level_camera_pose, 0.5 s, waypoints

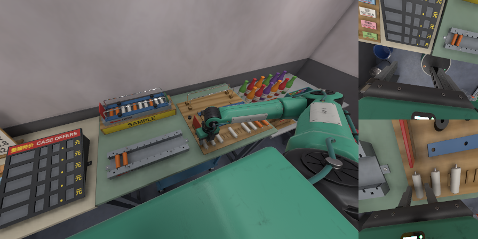R 143 599 341, 0 100 0, 93 0 37, 35. L -494 303 45, 0 100 0, 93 0 38, 110. Base. Head -22 50. Camera 1476, 0 77 64, 100 0 0
R536650335500600500593500537035 L376576261500600500593500538110 B500500500 E500500

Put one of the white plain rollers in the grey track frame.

R536653335500600500593500537034
